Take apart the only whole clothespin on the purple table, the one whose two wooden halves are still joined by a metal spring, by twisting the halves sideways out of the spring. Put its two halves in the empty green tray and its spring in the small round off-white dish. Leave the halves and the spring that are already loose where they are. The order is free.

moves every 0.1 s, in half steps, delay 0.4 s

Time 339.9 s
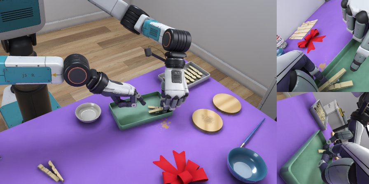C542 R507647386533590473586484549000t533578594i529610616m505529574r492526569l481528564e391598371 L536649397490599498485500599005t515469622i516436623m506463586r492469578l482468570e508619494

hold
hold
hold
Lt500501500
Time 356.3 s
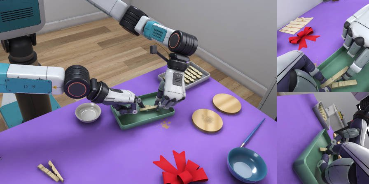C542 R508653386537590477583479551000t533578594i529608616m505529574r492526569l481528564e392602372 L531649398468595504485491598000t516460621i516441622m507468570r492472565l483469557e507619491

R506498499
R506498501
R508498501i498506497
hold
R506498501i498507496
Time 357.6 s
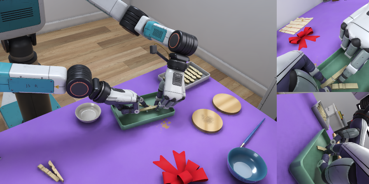C542 R510653386537590477583479551000t533578594i528613614m505529574r492526569l481528564e393602373 L531649398468595503485491598000t516460621i516441622m507468570r492472565l483469557e507619490

R447434487500506500500i501497502 L500496502
R438448476500514500500i501496503 L500490502
R429450467500518500500i500496502 L500486500t505472485i505528488l501500500
R423446465500518500500 L498484500t504480491i503520493r500500497
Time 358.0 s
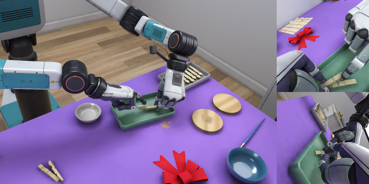C542 R506648386537590477584479551000t533578594i528616612m505529574r492526569l481528564e389598370 L531649398468595504485491598000t516459621i517442622m507468570r492472565l483469557e507619490

R419446462500520502500 L492488497t505487494i502513496
R417450462500520502500e423472487 L486494495498500498500t504487495
R415454460500520500500e417472490 L479498492496502498500t504486494i502513496l500500501
R413458460500522500500e416476496 L473500491494502499500e499508510
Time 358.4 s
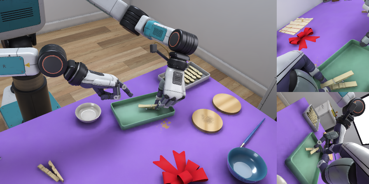C542 R493635381535590473588478543000t533578594i529612615m505529574r492526569l481528564e376593365 L531648398468595504485491598000t514459621i517442622m507468570r492472565l483469556e507618490

R411464460500522502500 L471500489494502499500
R411468460500522502500 L471498489
R409476458500524500500 L469498489496500500500
R407480457500524500500 L471498489494502499500
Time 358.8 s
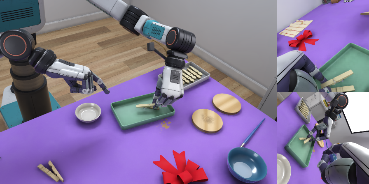C542 R477625373531590469593479531000t533578594i529610615m505529574r492526569l481528564e357587361 L529647397469595503485492599000t515460621i517441622m507468570r492472564l483469556e507619491

R407486457500522502500 L477498492494502499500
R409490458500522502500 L482498494
R427494467500518500500e434490524 L492500497
R448496477500514500500
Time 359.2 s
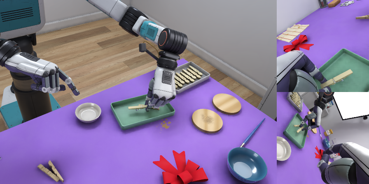C542 R457617364526590464597479515000t533578594i529610615m505529574r492526569l481528564e338584363 L522647395469595500486495599000t515460621i516441622m507468570r492472564l483469556e506621492

R473498487 L500500500
hold
hold
hold
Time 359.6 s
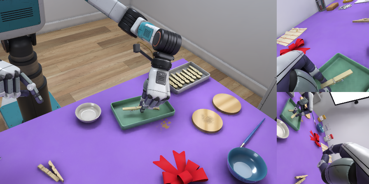C542 R435615354519590460598478497000t533578594i529610615m505529574r492526569l481528564e321583368 L518646393470595498487498599000t515460621i516441622m507468570r492472564l483469556e506622493

hold
R500498500
Rt500493508i498499501m500500501
Rt497474521i493497502m501502504r500501501l501501501
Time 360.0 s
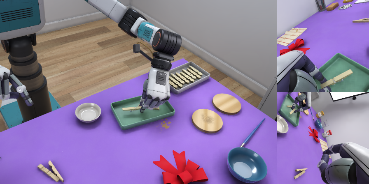C542 R432614352517590459597479494000t533578594i529610615m505529574r492526569l481528564e318582369 L518647393470595498487498599000t515460621i516441622m507468570r492472564l483469556e506622492

Rt491441529i492495503m501503507r500502504l501501502
Rt488431522i491494502m501506510l501502504
Rt488444509i493496501m500504507r500504507
Rt490467500m500504505l500503505
Rt493480497m500503503
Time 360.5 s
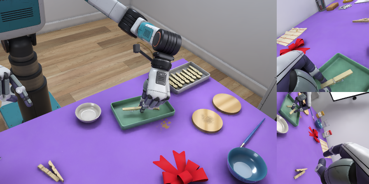C542 R432614352517590459598479494000t531564608i525609617m506530577r492527570l481529564e318582369 L518647393470595498487498599000t515460621i516441622m507468570r492472564l483469556e506622492

Rm500502502l501502502
R504500502t498496499i499498501l501501501 L500498500
R519502508508504499500t499503499i499495502 L500492500
R541504516516510495500t500508499i499492502 L502486502498496500500
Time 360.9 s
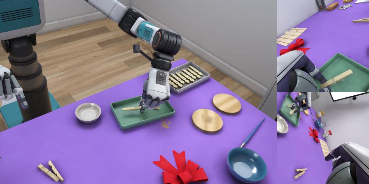C542 R432614352517590459598479494056t517499624i516604618m506535585r492530577l481531569e318582369 L518647393470595498487498599000t515460621i516441622m507468570r492472564l483469556e506622492

R560506524523514494500t501510500i500491503 L504484504498490504500
R574508529529514493500t500511500i500491502 L503486506495486508500
R578510529531516491500t500511500i500493502 L503488506495482510500
R577512531531516491500t500510500i500492501e576510483 L505492509495480510500
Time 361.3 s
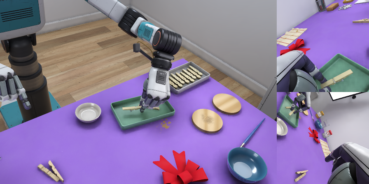C542 R435615354517591463597478491060t515494622i515600619m506536587r492531578l482532571e320582368 L518645393470595497487499599000t515460621i516441622m507468570r492472564l483469556e506622492

R577512531531516491500t500509500i500491501e578510487 L505494509495480510500
R579512531531516491500t500507500i500491501e577516493 L505496507495480510500
R577514531531516491500t500505500i500490501e577522497 L505496507495480510500t505486494r500499499
R577516531531516491500t500504500i500489500e574524501 L505496509493480509500
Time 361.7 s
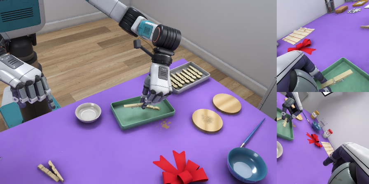C542 R451617360519596481594477475041t515507622i515590622m506536587r492531578l482532571e335585363 L519643394465593490475501597000t515460621i516441622m507468570r492472564l483469556e506623495

R578520529531516493500t500504500e574528505 L503498508493480509500
R577518531531516491500t500506500e570528508 L505492509495480510500
R575520531529518491500t500507500i500495500e567530512 L503496508495480510500
R576524529529518491500t500507500e567532516 L505496507493478509500t501486494
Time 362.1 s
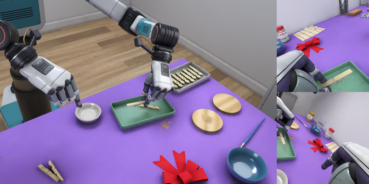C542 R468621368524597502588479458027t515515622i515578623m506536587r492531578l482532571e352588361 L520642395461590481460502592000t516460621i516441622m507468570r492471564l483469556e506625500

R577524531531516491500t500503500i500496500e566534520 L503496508495480510500
R577526531531516491500t500504500e564536524 L503494508495480510500
R577526531531516491500t500502499i500496499e564536528 L503496506495484508500
R574526531529516491500t501508498i501491499m500499498r500500498l501500498e560534530 L502498504497490506500
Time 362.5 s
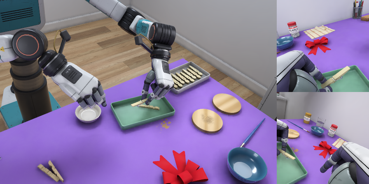C542 R484625374530593519582485445018t515521622i515571623m506536587r492531578l482532571e368594363 L521641396458586472448503585000t518460621i516441622m507468570r492471564l483469556e505627505

R558522525523514492500t500502500i499500500m500500501r499500500l501500500
R539514518514510495500t500503499i500499500m500500499 L500498502500498500500
R517506508508504497500t499499501i499505501m500500501
R504500502502502498500
